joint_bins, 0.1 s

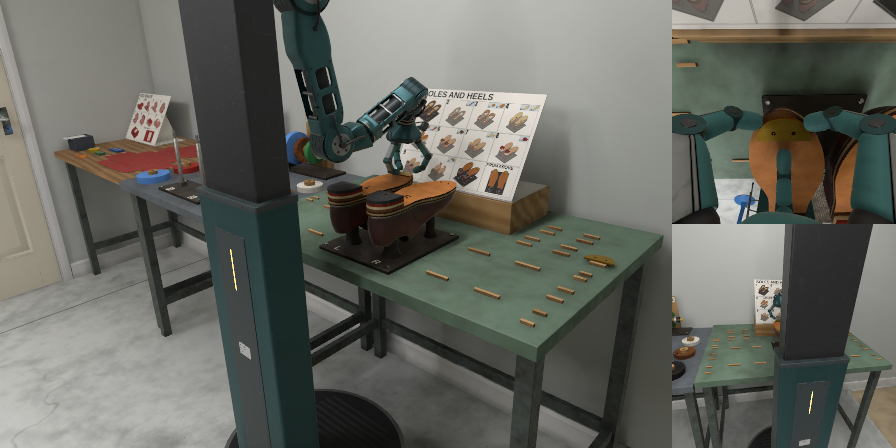R joints 13 3 114 38 -100 121, 413 -6 153, 0 0 -100, -52 -86 0, 50, tips 0 -35 138, 29 17 137, -28 16 137. Torso joints 819. Base. Camera -704 -931 553, 63 69 -35, 72 -69 -6

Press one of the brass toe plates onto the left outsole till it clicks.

128 128 127 128 128 127 87 128 130 128 128 128 128 129 127 128 128 128 128 128
